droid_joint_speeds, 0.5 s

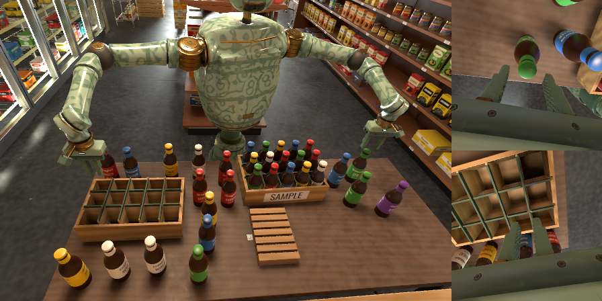R joints 74 101 -88 84 122 -89 29, 264 -665 261, -1 1 -100, -35 -94 0, 20. L joints 84 59 -95 76 115 -91 19, 498 435 223, 0 0 -100, -43 -90 0, 52. Torso joints 434. Base. Camera 961 -542 898, -66 35 -66, 42 90 6

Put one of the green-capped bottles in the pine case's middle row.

[0.00, 0.00, 0.00, 0.00, 0.00, 0.00, 0.00, 0.82, -0.20, -0.10, 0.01, -0.16, -0.13, 0.23, -0.14, 0.53, 0.000, 0.000, 0.000, 0.000]
